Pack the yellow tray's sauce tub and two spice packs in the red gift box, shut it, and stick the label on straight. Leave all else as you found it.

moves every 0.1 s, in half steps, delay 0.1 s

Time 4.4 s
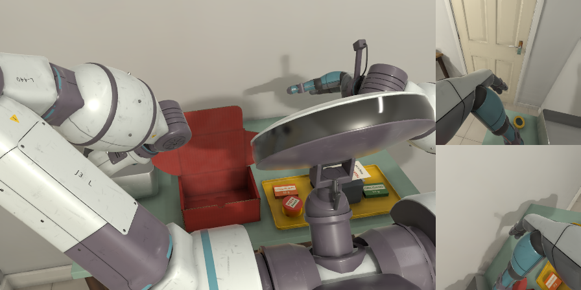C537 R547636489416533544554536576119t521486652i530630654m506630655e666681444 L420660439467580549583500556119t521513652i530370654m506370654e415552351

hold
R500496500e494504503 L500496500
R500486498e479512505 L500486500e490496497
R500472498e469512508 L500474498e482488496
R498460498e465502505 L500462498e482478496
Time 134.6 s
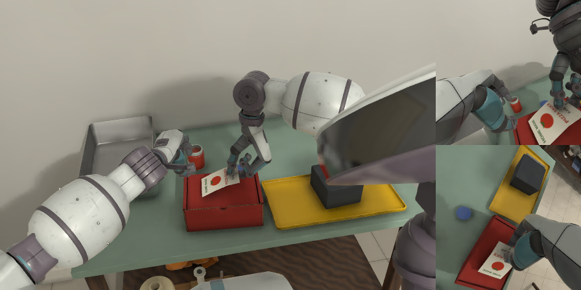C537 R497685465433574489575566490000t522552651i524575653m509556579e611632419 L466679468522588542504542409040t522473654i530412654m506412655e387645327

R500506500i500499500
Rt500501500i500498500
Rt500502500
Ri500497499
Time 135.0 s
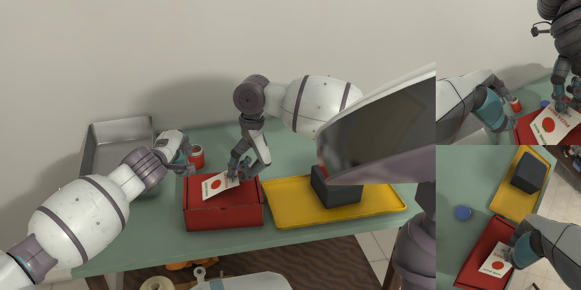C537 R497687464433574490575566490000t522553651i524574653m509556579e611633419 L465679468522588542504542409040t522473654i530412654m506412655e387645327

Ri500498500
Rt500500501i500500501
R500498502t500498501i500502501m500500501
Rm500499503
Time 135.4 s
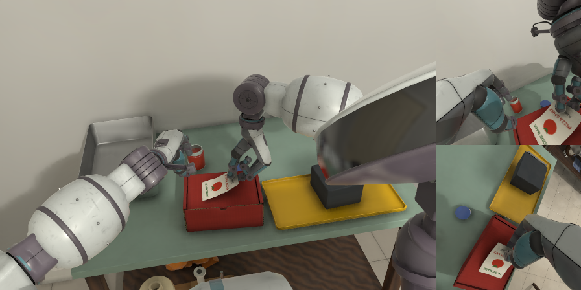C537 R497687465433574490575566490000t522554652i524573654m509556579e611633419 L465679468522588542504542409040t522473654i530412654m506412655e387645327

Rt499489501i499500501m500499510
Rt499489501i499501501
hold
Rm500500503
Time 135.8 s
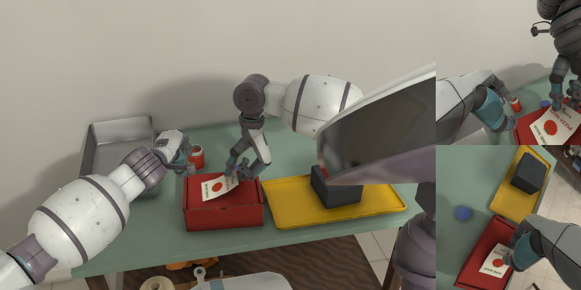C537 R497687465433574490575566490000t521545653i524575655m509554587e611633419 L465679468522588542504542409040t522473654i530412654m506412655e387645327

Rm500500503
R501502496500504500500
R501504492500508500500m499500503
R503508492500508500500
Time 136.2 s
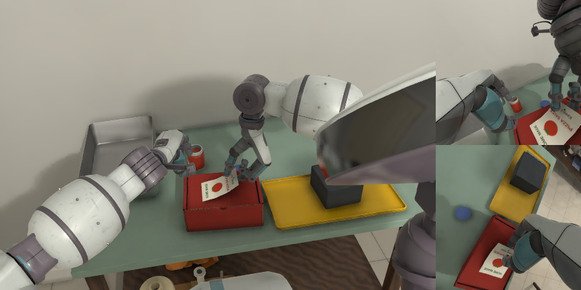C537 R497687464433574491574566489003t521542653i524575655m509554591e611633419 L465679468522588542504542409040t522473654i530412654m506412655e387645327

R504514497500506500500
R506520499
R504522499
R504516499
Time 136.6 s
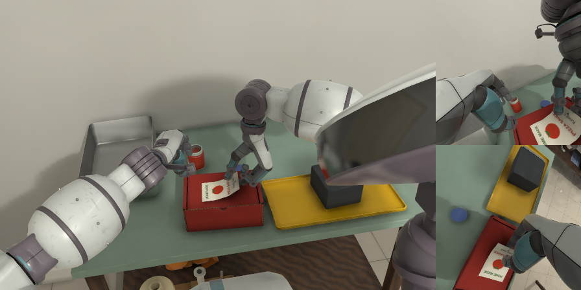C537 R498690464433574493574566486003t521542653i524575655m508554593e612635418 L465679468522588542504542409040t522473654i530412654m506412655e387645327

R502510500
hold
R500500500
hold
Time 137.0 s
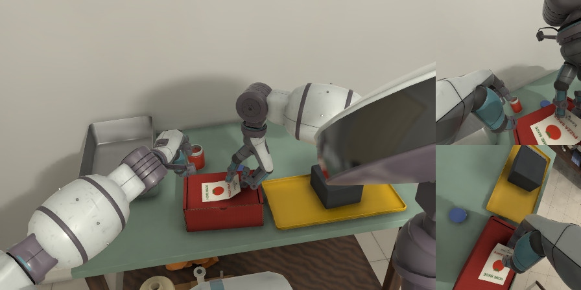C537 R498692464433574493574566486003t521542653i524575655m508554593e613636418 L465679468522588542504542409040t522473654i530412654m506412655e387645327

L506506501
L518518498
Ri500499500 L533530496
L545540496
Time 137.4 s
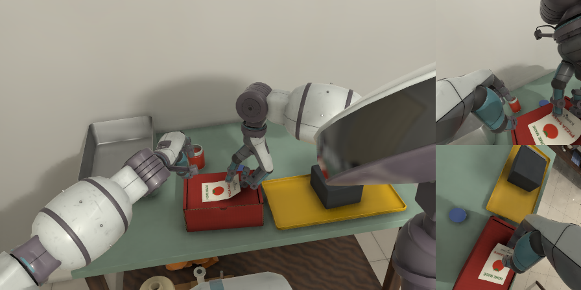C537 R498692463433574493574566486003t521542653i524575655m508554593e613636418 L468681467522588542504542409040t521473654i530412654m506412655e388646327

L545542496
L537540497
L523534497
L512532500
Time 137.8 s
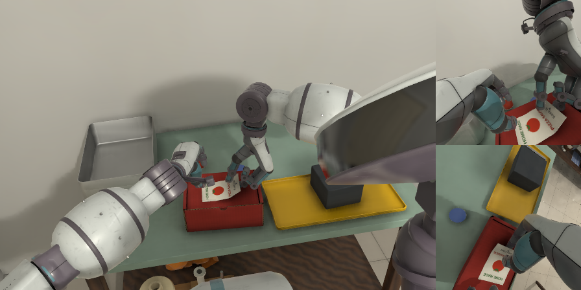C537 R499692464433574493574566486002t521542653i524574655m508554593e613636418 L476689467522588542504542409040t522473654i530412654m506412655e392653329

L506530499
Ri500501499 L502530500e502508498
L500522500
Ri500501500
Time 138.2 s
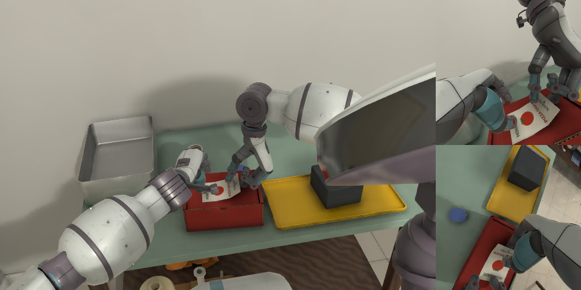C537 R498692463433574493574566486002t521542653i524574654m508554593e613636418 L477694466523588542504542409038t522470653i530412654m506412655e393657329

L506514503t499503500
L516514504t499505500
L526514505t499506501
L531512506t501507501
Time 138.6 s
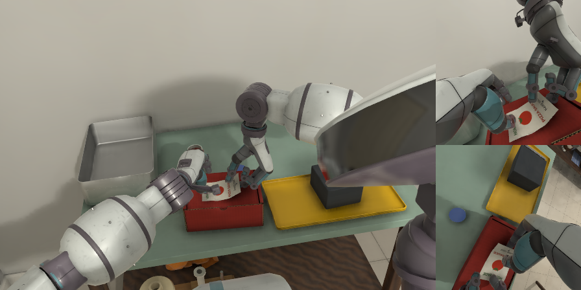C537 R498692463433574493574566486003t521542653i524575655m508554593e613636418 L479695466522588541504542409035t520468652i530412654m506412655e394657330

L534512505t502509502
L532512502t503510502
L532512502t504511502
L530512502t503511502
